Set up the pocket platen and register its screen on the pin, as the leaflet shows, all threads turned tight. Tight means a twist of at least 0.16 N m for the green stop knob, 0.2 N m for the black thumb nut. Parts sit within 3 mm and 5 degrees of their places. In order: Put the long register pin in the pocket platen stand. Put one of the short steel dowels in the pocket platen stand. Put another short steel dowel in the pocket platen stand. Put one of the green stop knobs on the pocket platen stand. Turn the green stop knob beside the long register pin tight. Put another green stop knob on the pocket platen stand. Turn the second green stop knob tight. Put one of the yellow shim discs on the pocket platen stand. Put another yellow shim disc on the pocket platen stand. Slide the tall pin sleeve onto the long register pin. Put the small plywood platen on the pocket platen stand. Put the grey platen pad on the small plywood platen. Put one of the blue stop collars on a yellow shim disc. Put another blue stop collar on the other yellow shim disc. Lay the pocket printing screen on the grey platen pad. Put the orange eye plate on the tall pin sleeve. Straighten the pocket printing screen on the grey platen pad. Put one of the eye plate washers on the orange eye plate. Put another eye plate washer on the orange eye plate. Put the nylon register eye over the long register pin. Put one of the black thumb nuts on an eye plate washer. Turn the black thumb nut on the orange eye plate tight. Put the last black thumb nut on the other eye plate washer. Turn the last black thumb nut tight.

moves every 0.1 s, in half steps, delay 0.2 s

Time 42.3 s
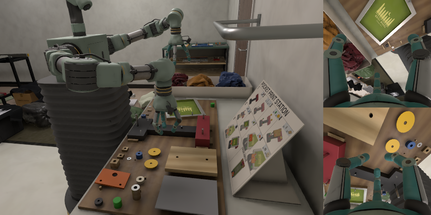C523 R496600429500600500401500516042t500471647i525514647m475515647e434530391 L520555560500600500480500402142t500582647i571459647m429459647e488511622

R416492362499398503500
R418496362499398503500
R418498362498396501500
R418502362500396500500
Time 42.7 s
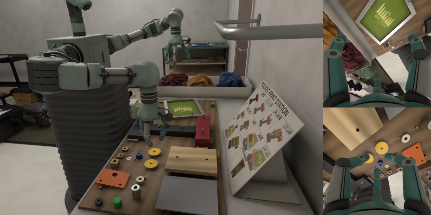C523 R484598407500600500407500463042t500471647i525514647m475515647e416527383 L520555560500600500480500402142t500582647i571459647m429459647e488511622

R419504363500396500500
R420508367500400500500
R425510376498406501500
R435510391498418501500
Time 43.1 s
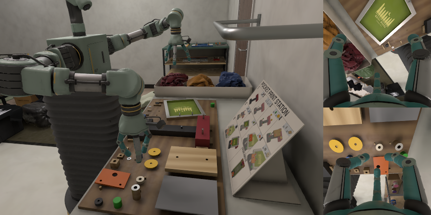C523 R472599385500600500440500420042t500471647i525514647m475515647e400528379 L520555560500600500480500402142t500582647i571459647m429459647e488511622

R447510413498432501500
R461506440498452501500
R474504463500468500500
R485500482
